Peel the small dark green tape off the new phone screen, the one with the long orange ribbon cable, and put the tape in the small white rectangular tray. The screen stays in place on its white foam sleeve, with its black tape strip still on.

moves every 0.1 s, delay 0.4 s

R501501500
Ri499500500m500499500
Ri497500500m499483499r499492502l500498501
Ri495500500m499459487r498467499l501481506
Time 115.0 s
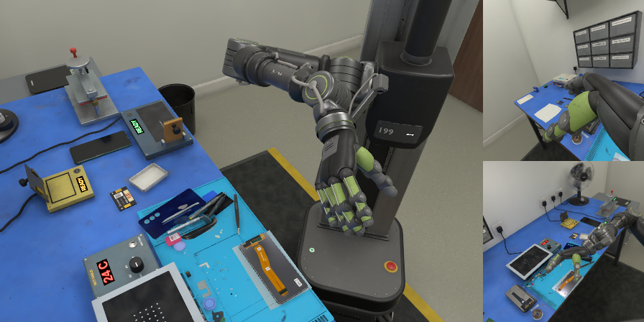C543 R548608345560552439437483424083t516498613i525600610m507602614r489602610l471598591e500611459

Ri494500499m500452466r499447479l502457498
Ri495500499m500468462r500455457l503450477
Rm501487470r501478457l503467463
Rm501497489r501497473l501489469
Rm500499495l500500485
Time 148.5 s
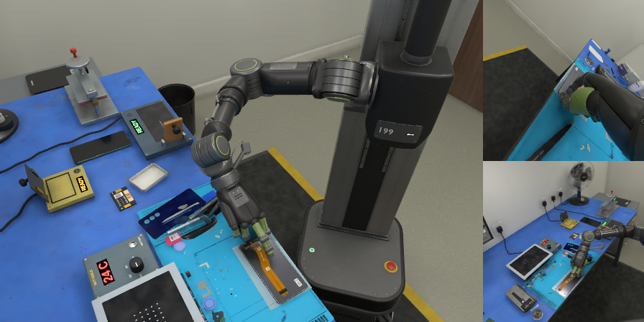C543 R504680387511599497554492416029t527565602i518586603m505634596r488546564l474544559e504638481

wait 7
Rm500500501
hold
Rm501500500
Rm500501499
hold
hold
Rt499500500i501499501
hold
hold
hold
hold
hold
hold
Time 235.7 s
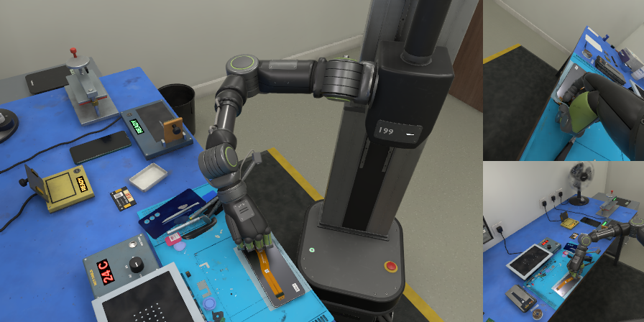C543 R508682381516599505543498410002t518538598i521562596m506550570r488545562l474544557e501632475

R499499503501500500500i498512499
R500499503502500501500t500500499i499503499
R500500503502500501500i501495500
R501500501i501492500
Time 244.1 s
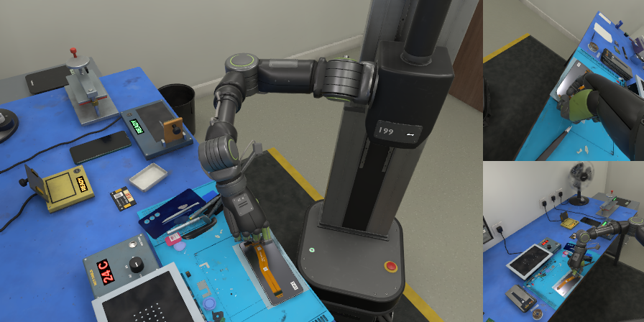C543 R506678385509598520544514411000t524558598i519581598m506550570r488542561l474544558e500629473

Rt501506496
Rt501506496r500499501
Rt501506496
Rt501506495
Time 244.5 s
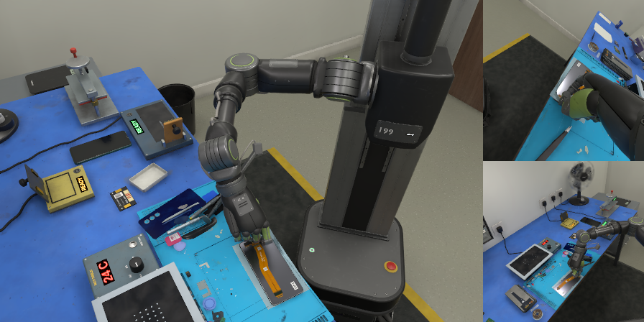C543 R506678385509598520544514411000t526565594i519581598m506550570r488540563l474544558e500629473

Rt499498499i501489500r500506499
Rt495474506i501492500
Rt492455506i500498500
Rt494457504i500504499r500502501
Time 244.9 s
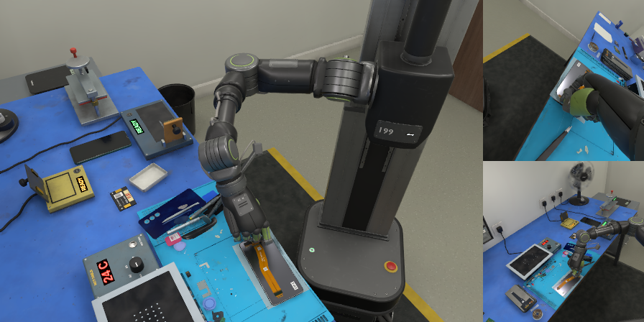C543 R506678385509598520544514411000t526570592i519582598m506550570r488539564l474544558e500629473

Rt496470502
Rt498485501
Rt499494500
hold
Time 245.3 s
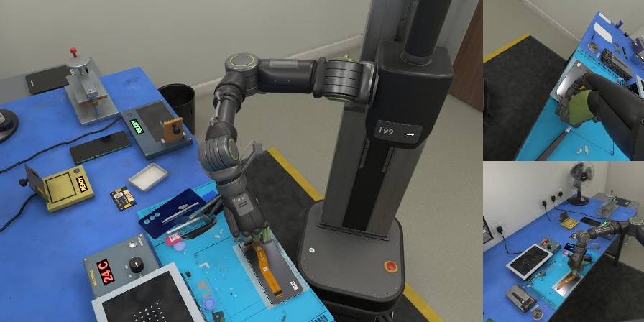C543 R506678385509598520544514411006t521541598i519577598m506550570r488545563l474544558e500629473

Rt500499499
hold
hold
R501504501498496499500
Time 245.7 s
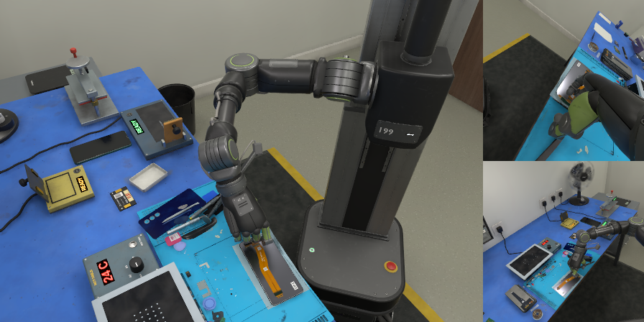C543 R506678385509598520544514411029t518520598i519581597m506550570r488546564l474544558e500629473

R501507501496493499500
R500508501497494499500
R500506500
hold
R501502500
hold
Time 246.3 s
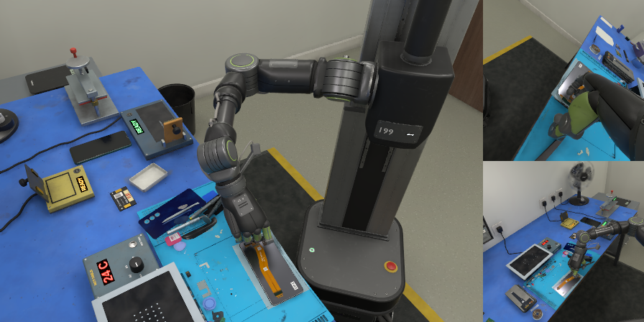C543 R506679385509598518548511413030t518519598i519581597m506550570r488546564l474544558e500630473

hold
R500502500
R500503501
hold
R501502501
R500502501
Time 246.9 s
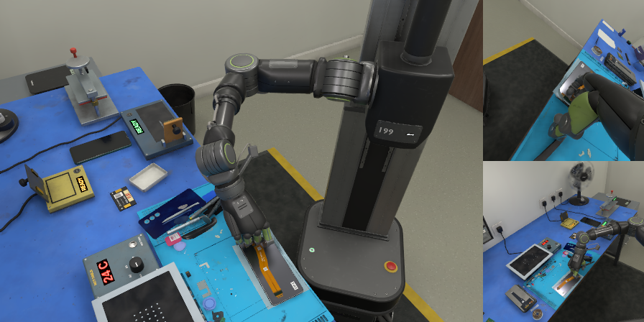C543 R506680385509598517550510414030t518519598i519581597m506550570r488546564l474544558e500630473

R500502502
hold
Ri499500500
hold
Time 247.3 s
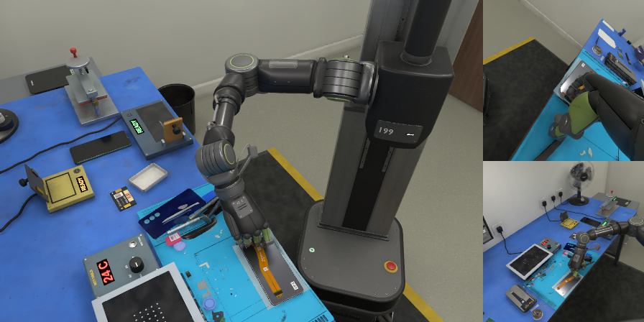C543 R506681385509598517550510414030t518519598i519581597m506550570r488546564l474544558e500630473

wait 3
Ri500501501
hold
hold
R500502500t501508500
Rt501507501
Rt501504502
Rt501508499
Rt501508499
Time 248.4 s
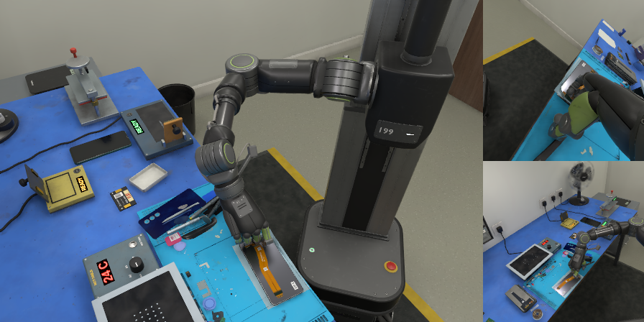C543 R506681386509598517550510414030t518519598i519581597m506550570r488546564l474544558e500630473

Rt501508499
Rt501507500
Rt501506500
Rt501506500
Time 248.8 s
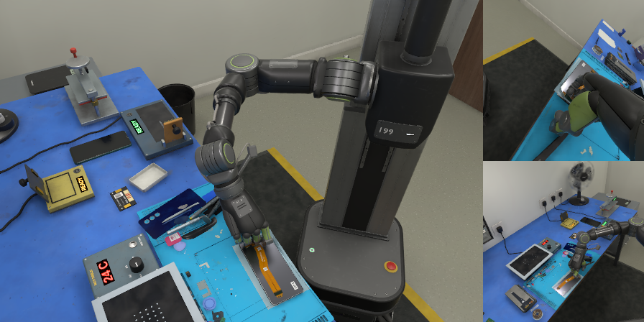C543 R506681386509598517550510414023t520526599i519581597m506550570r488546564l474544558e500630473

Rt501505501
Rt501504501
Rt501503502
Rt500503502
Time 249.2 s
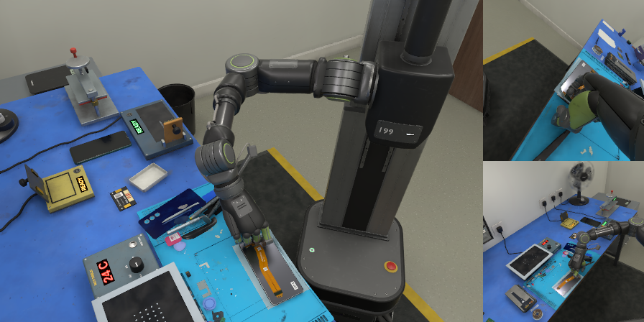C543 R506681386509598517550510414014t521536598i519581597m506550570r488546564l474544558e500630473

Rt500503502
Rt500503502
Rt500503502
Rt500503502
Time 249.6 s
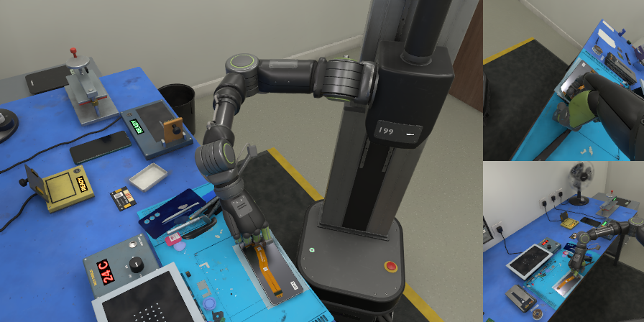C543 R506681386509598517550510414009t522541600i519581597m506550570r488546564l474544558e500630473

Rt500503501
Rt501504501
Rt501504500
Rt501504500
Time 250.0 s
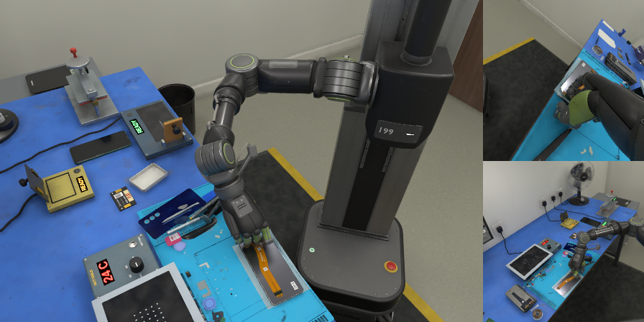C543 R506681386509598517550510414005t522544602i519581597m506550570r488546564l474544558e500630473

Rt501504500
Rt500503501
hold
Rt500503501
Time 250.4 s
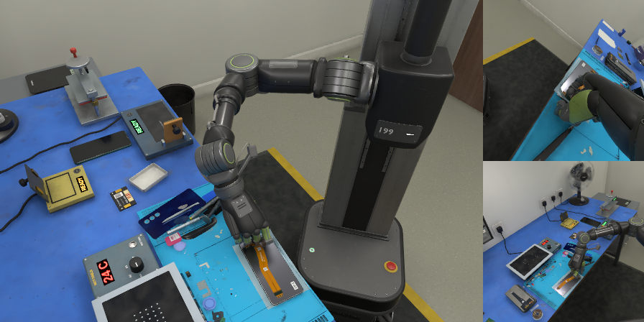C543 R505681386509598517550510414002t522548604i519581597m506550570r488546564l474544558e500630474

Rt500503501
Rt501504500
hold
hold
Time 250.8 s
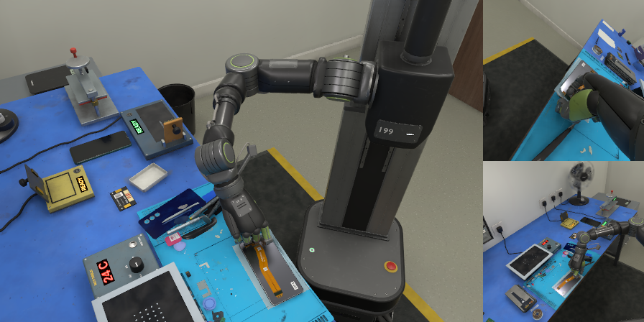C543 R505681386509598517550510414000t523551604i519582598m506550570r488546564l474544558e500630474

Rt500502499
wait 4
R502504499502500501500
R502503498503500501500
R502503498504500502500
R502503498
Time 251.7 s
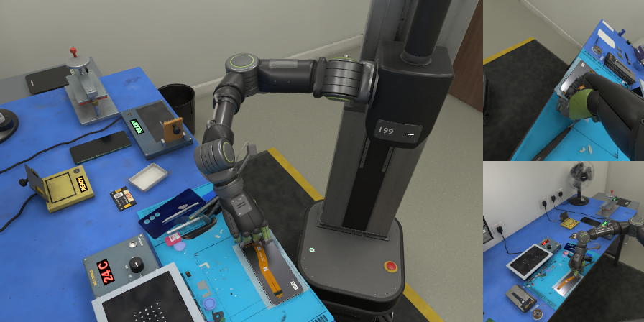C543 R505680386509598517550510414000t523553605i519582598m506550570r488546564l474544558e500630474

R502503499502500501500
hold
hold
Rt499496503
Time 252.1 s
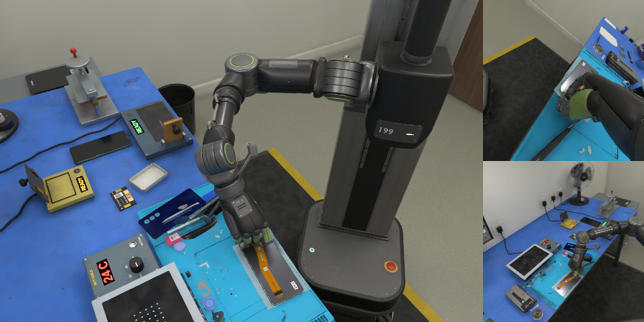C543 R505680386508598520550513414000t523553605i519582598m506550570r488546564l474544558e500629472

Rt500502501
hold
hold
hold
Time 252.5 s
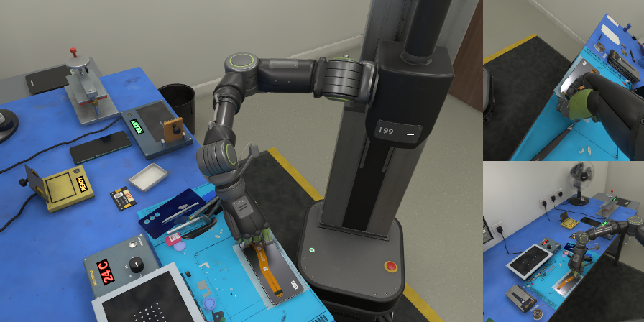C543 R505680386507597521550515415000t523553605i519582598m506550570r488546564l474544558e500629471

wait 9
R501503499t496477504i500499499
R501501499t495466498
R501499499t496467492
R501498500t497479496i500498500
R501498500t497487505i500495500m500500499r500500498l500500498
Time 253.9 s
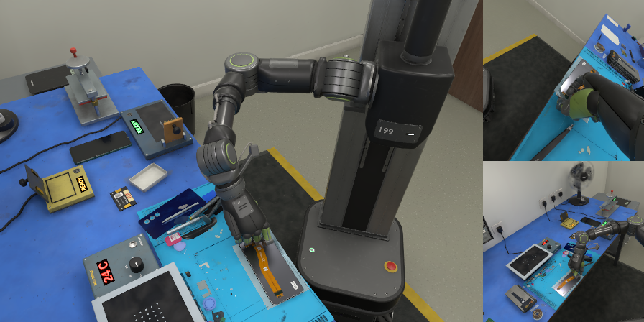C543 R505680386507598521550515415000t523554606i519582598m506550570r488546564l474544558e500629471

Rt498490504i500501500m500500501r500501500l501500500
Rt500498494
Rt501499493m500500501r500500501l500500501
Rt501501494
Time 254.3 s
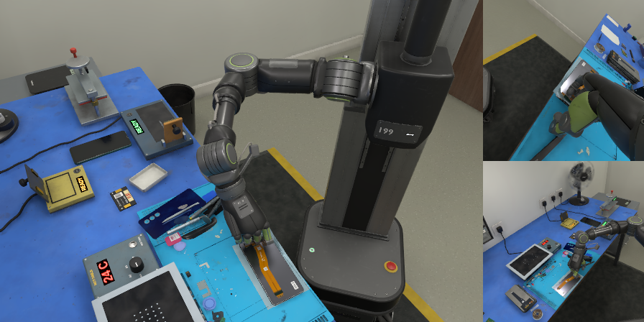C543 R506680386507597522550515415027t519522602i519580597m506550570r488546564l474544558e500629471

R501500499499500500500t501506496i501495500
R502501498497501499500t500511497i501489500
R502501497496502498500t500511498i501489500
R502502497496502497500t500510499i500496500
R502502497495502497500t500506500i500498500
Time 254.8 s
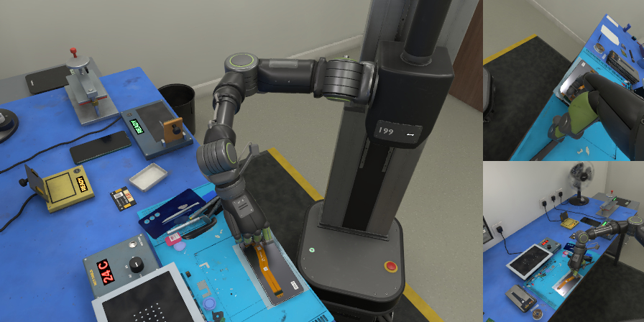C543 R506679386507597521550515415033t518517600i519581597m506550571r488546564l474544558e500629471

R502502498495501498500t500497500i500498500m500500499r500500499l500500499
R503502498495501498500i500498500r499500500l500501500
R502502497495502497500t500501500i500498500r499500500l501500500
R502502497495502497500t500503500r500500501l500500501
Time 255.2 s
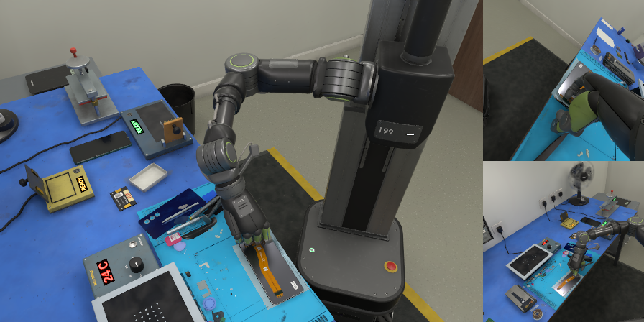C543 R506679384510598517549510413016t518528597i520571597m506550571r488546564l474544558e500630473

R502502497496502498500t500504500m500500501r501500500
R502502498497501498500t500500499i500498500
R502502499t501504498i501495499m500500499r500500498l500500498
R501502499499500500500t500501500i500499500m500501500r499500500l500500499
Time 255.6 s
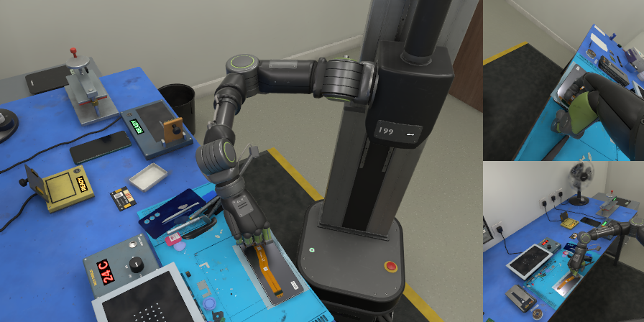C543 R507680383513599509547502412016t518527597i520570597m506550570r487546563l474544558e501632475

Rt500504499i500498499m500500499r500500499
Rt500500501i500503501m500500501r500500501l500500501
hold
hold
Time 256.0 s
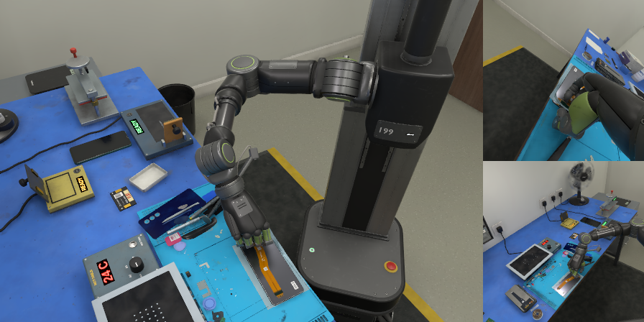C543 R507680382516599505545497411012t518531597i521567597m506550571r488546563l474544558e501633476

R501503500
R501504499
R501505499
R501504500
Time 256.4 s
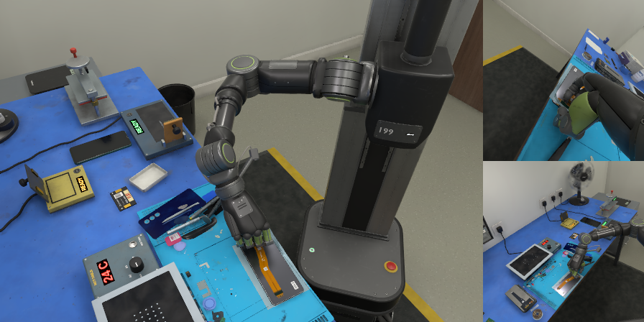C543 R507681382516599504545497411010t519533597i521569598m506550571r488546563l474544558e501633476

R500504501
hold
R500503501i499500500
hold
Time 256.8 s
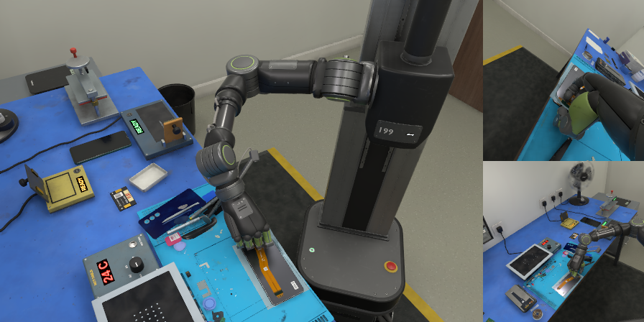C543 R507682382516599504545497411011t519532597i521569598m506550571r488546564l474544558e501633476

R500502501i499500500
hold
hold
hold
hold
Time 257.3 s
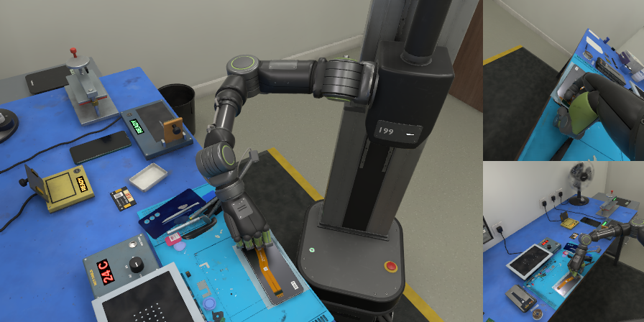C543 R507682382516599504545496411011t519532597i521569597m506550571r488546564l474544558e501633476

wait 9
Ri500500501
hold
hold
R501502500499500499500t500502500i500499500
R501503501t500503499i500497499m500500499l500500499
Rt501506497i501495498m500500497r500500498l500500498
Rt501509495i501492497l501500498
Rm500500497r500500498l501500498
Rt501505498m500500497r500500498l501500498
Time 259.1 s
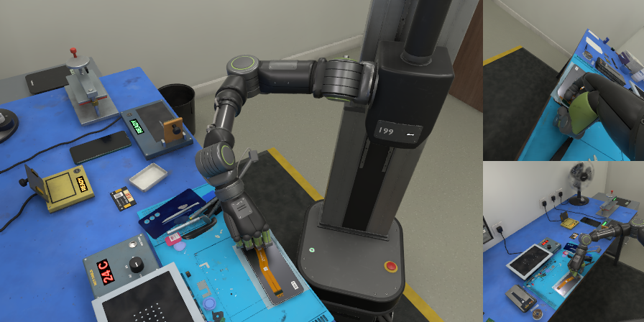C543 R507682382517599503545495411010t519533597i521568597m506550571r488546564l474544558e501633476

Rr500500498
Rt500506497i501493497m500500497r500500498l500500498
Ri501492497r500500498l500500498
Rt501507497m500500498r500500498
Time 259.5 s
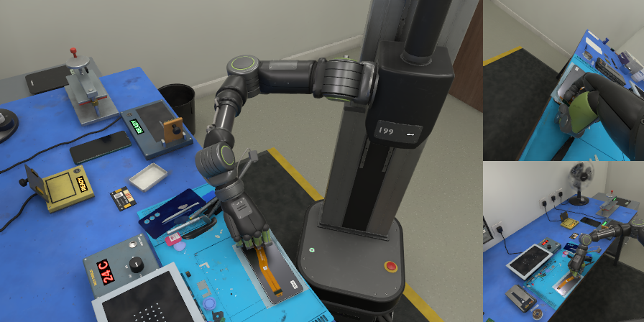C543 R507682382517599503545495411005t519537596i521566596m506550567r488546562l475544556e501633477

Rm500500498r500500498l500500498
Rm500500498r500500498
Rm500500498r500500498
Rt501508496i502491496l500501499
Rt501509495i502490496r500501499
Rt502513493i503487494r500501499
Rt502513492i502486493
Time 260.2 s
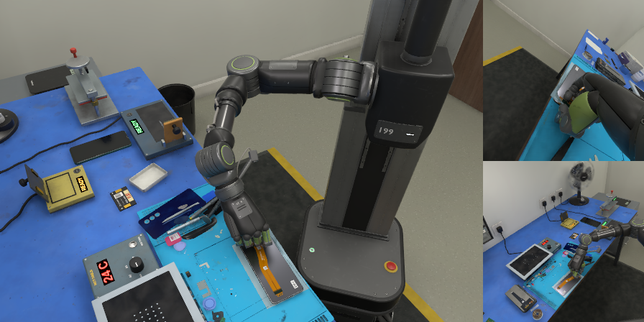C543 R507682382517599503545495411004t519537596i521566597m506550562r488546557l475544552e501633477

R501503500t502514492r500501499l500501500
Rt502514491
hold
hold
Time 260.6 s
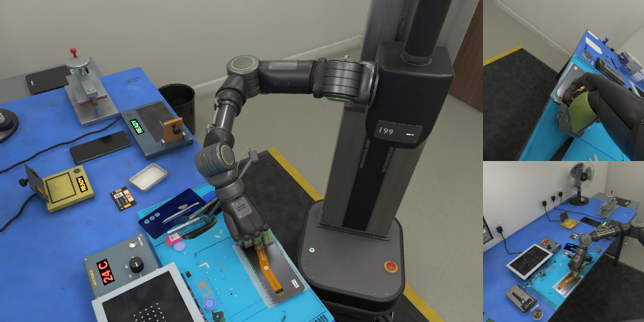C543 R507682382517599503545495411004t520538596i523565597m506550562r488547556l474545551e501633477

R500503500502500501500
R500503500503500502500
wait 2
R501503500502500501500
R501503500503500501500
